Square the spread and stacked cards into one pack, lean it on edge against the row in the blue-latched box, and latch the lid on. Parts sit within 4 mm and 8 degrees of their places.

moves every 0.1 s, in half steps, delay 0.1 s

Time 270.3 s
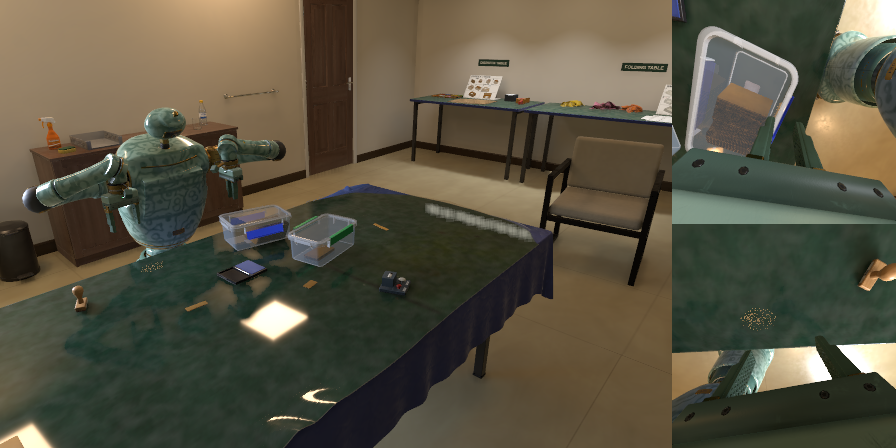C522 R313653630500600499446499416084e246625625 L391656714500600499429500570026e430619772

R577506528503434497460 L529524476500462500500
R597508533503420497460 L538532469502454501500
R596506535503420497460 L535528472500458500500
R595506537502420494460 L520516484500474500500
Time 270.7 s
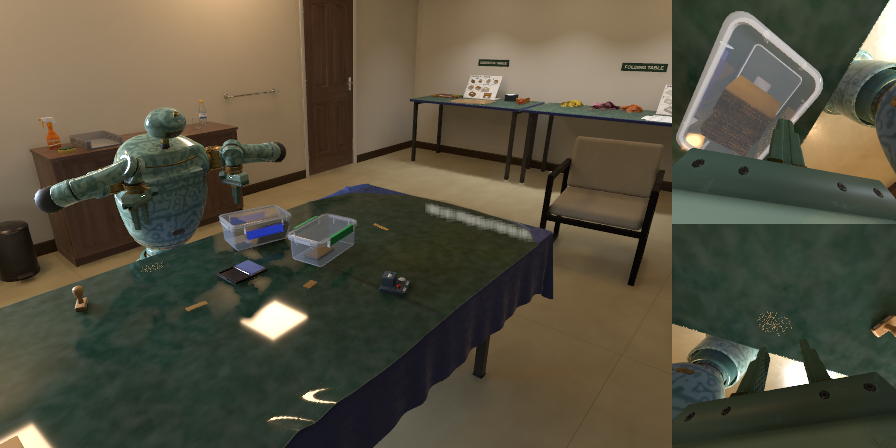C522 R328655636501600502488502401027e258624622 L397661709500600501414500550000e430621771

R595506537503420492488
R596506535503418492500 L500500500
R594506534501418492500
R594508534501420490500
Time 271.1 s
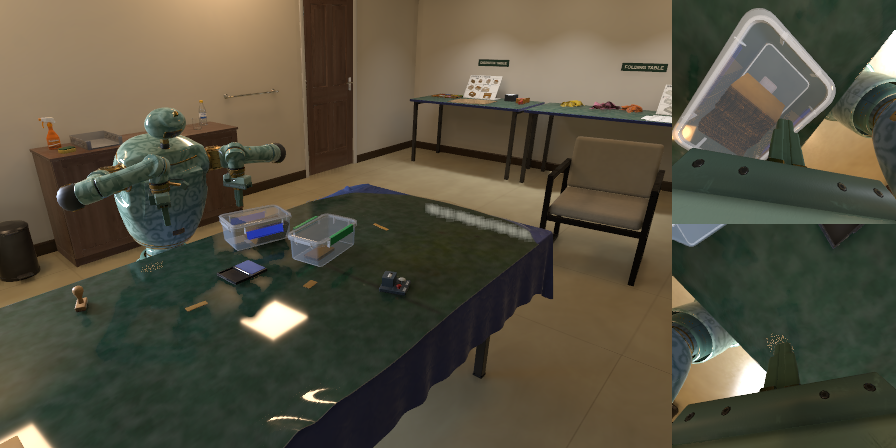C522 R348656643503600505545503411000e278622621 L399663707500600500410500544000e430622770

R594508534501420490500
R594506534499420489500
R596506535499418489500
R594506534499420489500e581496534
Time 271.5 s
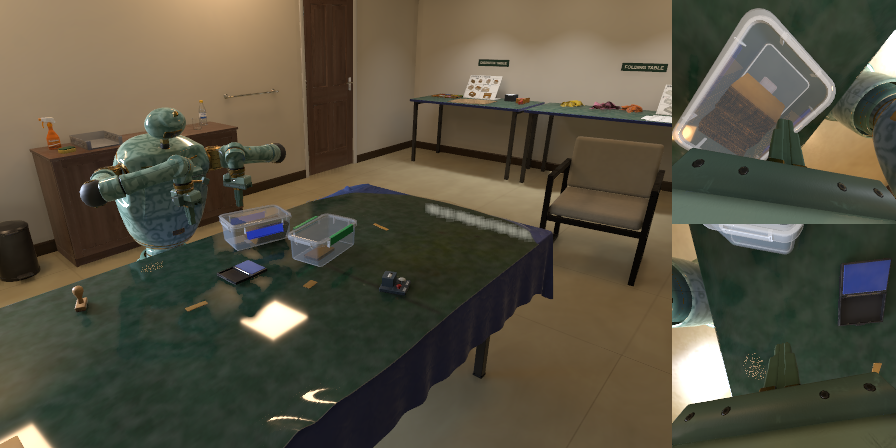C522 R368658650506600508587499451000e295620625 L399663707500600500410500544000e430622770

R594506534498420489500e580500538
R594506534498420487500
R594506534498420487500
R596506535496420486500
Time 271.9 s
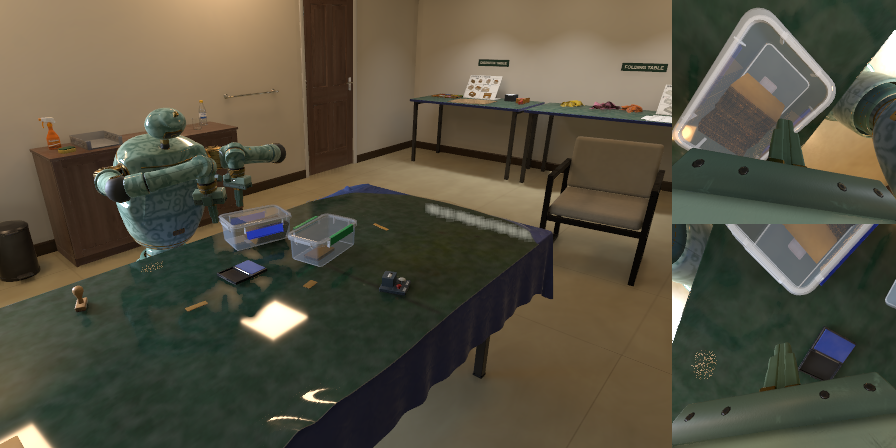C522 R388660657507599512599492507000e313619633 L399663707500600500410500544000e430622770

R593506536497422484500
R580510531503434480500
R563514526513450473500
R538522519528472467500
